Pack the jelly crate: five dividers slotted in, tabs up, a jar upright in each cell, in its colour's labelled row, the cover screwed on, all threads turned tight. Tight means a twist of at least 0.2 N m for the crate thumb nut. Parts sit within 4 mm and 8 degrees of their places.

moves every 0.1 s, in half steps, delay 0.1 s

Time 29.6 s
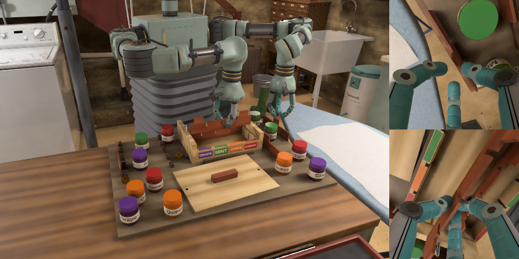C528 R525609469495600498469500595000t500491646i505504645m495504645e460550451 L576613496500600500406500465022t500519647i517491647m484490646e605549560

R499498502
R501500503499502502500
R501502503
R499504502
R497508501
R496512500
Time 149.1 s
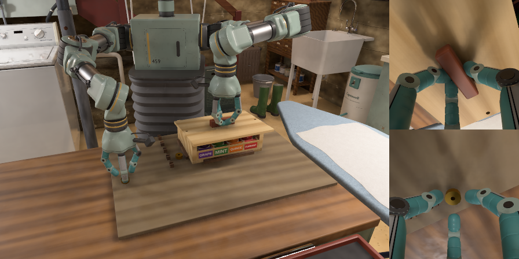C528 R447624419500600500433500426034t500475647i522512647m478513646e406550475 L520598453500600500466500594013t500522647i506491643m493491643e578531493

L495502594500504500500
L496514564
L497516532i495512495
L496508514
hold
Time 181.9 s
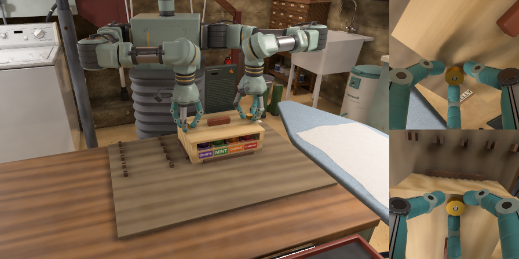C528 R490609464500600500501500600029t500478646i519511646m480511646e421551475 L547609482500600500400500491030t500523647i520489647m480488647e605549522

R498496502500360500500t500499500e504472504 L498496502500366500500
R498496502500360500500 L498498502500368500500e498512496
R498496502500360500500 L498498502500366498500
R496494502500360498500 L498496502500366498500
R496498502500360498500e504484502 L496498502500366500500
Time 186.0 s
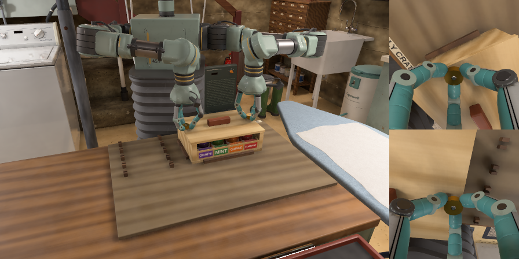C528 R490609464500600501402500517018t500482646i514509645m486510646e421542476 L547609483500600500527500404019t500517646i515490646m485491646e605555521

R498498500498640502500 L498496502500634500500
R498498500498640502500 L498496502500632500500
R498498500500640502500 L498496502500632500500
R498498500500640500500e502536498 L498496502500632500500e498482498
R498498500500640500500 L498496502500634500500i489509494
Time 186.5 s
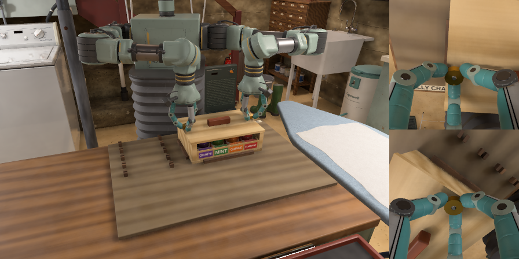C528 R490609464500600500468500595018t500482646i514509645m486510646e421547475 L547609483500600500432500426019t500517646i515491646m485492646e605552521

R498498500498640500500 L498496502500634500500
R498496500498640500500 L498496502500632500500
R498498500500640500500 L498496502500632500500
R496498500500638500500e504542502 L498496502500632500500
R496498500500638500500 L498496502500634500500
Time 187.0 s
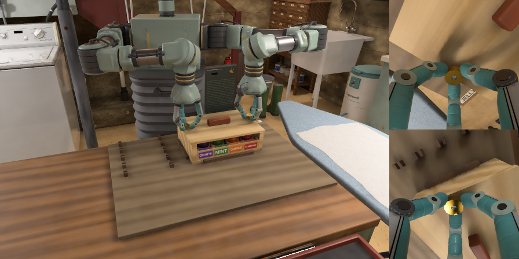C528 R491609464500600500569500573018t500482646i514509646m487510646e421555475 L547609483500600500402500520019t500517646i516491646m485491646e605549521

R496498500500640500500m510490493 L498496502500632500500
R496498500500636500500 L498498502500632500500
R496498502500612500500 L498496502500632500500
R496498502500580502500 L498496502500628500500
R496498502500544500500 L498496502500608500500
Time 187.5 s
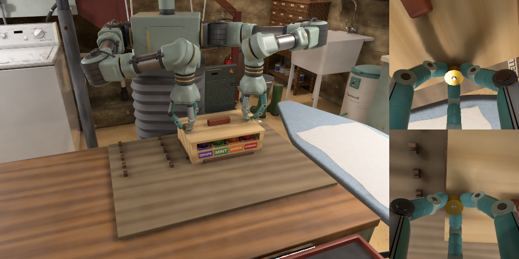C528 R491609464500600500598500479018t500482646i514509646m487510645e422563475 L547609483500600500466500594019t500517646i516491646m486491646e605546521

Rt500509495i489492494m509490494 L498496502500580500500
L498496502500544500500
hold
hold
hold
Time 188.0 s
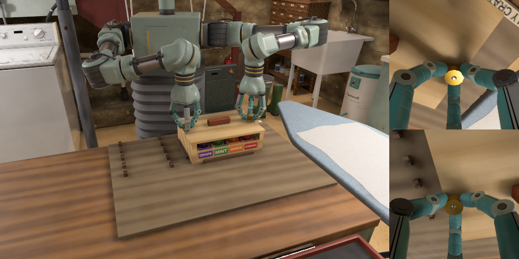C528 R491609464501600500592500460018t500482645i514509646m487510645e422565476 L547609483500600500521500598019t500517646i516491646m486491646e605545522

R496496502500494502500t500507497i492494496m507493496 L498496502500494498500t500492496i491507495m509506495
R496496502500484502500t500502499i497498499m502497499 L498496502500484498500t500497499i497502499m503502499
R496496502500458500500t500499500i501500500m499500500 L496496502500460500500t500501500i501500500m499500500
R496498502500430500500t500498500i502501500m498501500 L498498502498432500500t500502500i502499500m498499500
R496498502500398500500t500497500i503501500m498502500 L498498502498402500500t500503500i503498500m497499500
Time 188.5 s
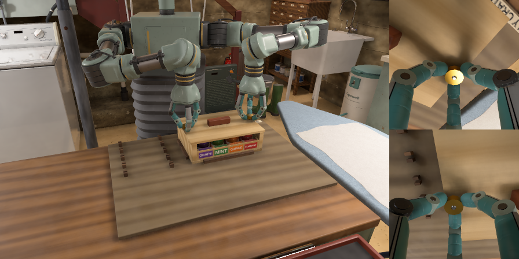C528 R490609464500600500597500474021t500481646i515511646m485510646e422564475 L547609482500600500506500600022t500519647i517491647m485490647e604545521

R498498502500376500500t500498500 L498498502500382500500t500503500i503497500m497499500
R498496502500364498500t500499500 L496496502500372500500t500503500i502498500
R498496502500362498500t500501500 L498496502500368500500m498499500
R498496504500360498500 L498498504500368500500m498499500
R498496502500360500500e500470500 L498498502500368500500
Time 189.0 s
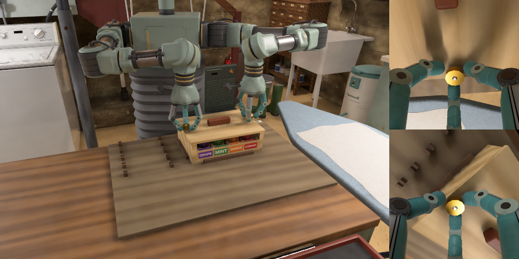C528 R490609464500600500576500564025t500479646i518511646m484512646e421556475 L547609482500600500424500565029t500523647i520489646m481489647e605548521

R498498504500360500500t500499500i501500500m499500500 L498498504500368500500
R498498502500360500500m498500500 L498496502498368500500e498504498
R498498502500360498500 L498496502498368500500
R498496502500360498500t500499500i501500500m498500500 L498496502500368500500
R498496504500360498500m498500500 L498498504500366500500
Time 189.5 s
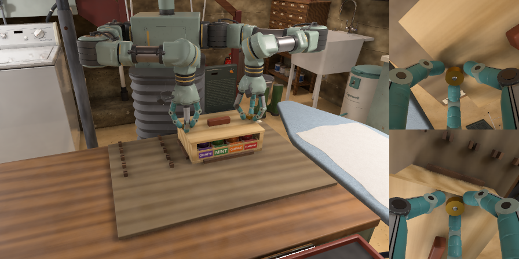C528 R490609464500600501479499598027t500478646i519511646m482512646e421549475 L547609482500600500405500470030t500523647i520489646m480488647e605550522

R498496502500360500500t500499501 L498498502500366500500
R498496502500360500500t500499501i501500501m499500501 L498498502500368500500
R498498502500360498500m499500501 L498496502500368500500
R498498502500360498500e504486502 L496496502500368500500
R496498502500360498500 L496496502500368500500
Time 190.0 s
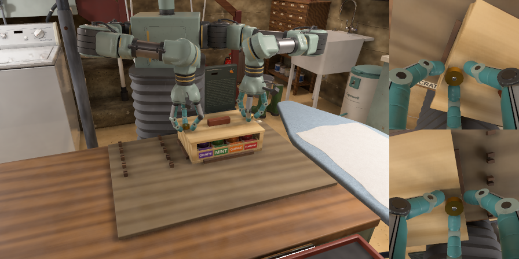C528 R491609464500600501404500527030t500477647i520511647m480512647e421541476 L547609482500600500476500403030t500523647i520489646m480488647e605553521

R496496502500360500500 L496498502500368500500
R498496502500360498500 L498498502500368500500
R500496504500360498500i500499499 L498498502500368500500
R502498504500360498500 L498496504500368500500
R502496504500360498500i504493499 L500496504500366500500
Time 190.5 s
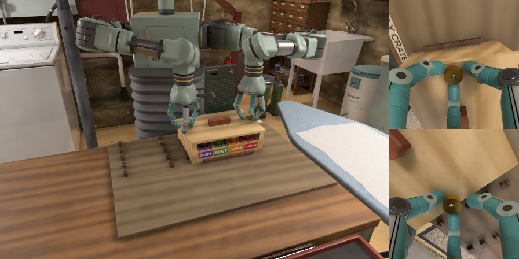C528 R489609464500600501430500428032t500477647i516519647m480512647e422537476 L546609482500600500570500429030t500523647i520489646m480488647e605556521

R504496504500358498500i507489500 L500496502500366500500
R500496502500360500500i502497500 L500498502500368500500e496512494
R498498502500364500500 L496498502500368500500
R496498502500388500500i499501500 L496496502500368500500
R496498502500418498500 L496496502500372500500
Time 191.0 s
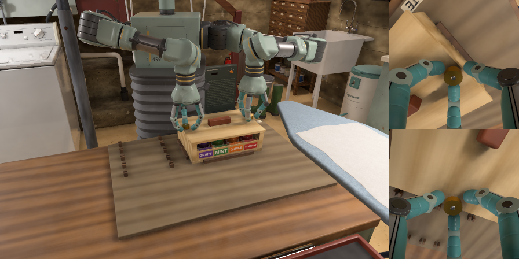C528 R491609464499600500529501404030t500477647i521511646m480512647e423533477 L547609482500600500597500524030t500523647i520489646m480488647e605560521

R498496504500456498500 L498496502500394500500
L498498502500422500500
L498498502500456500500
R498498502
L498496502
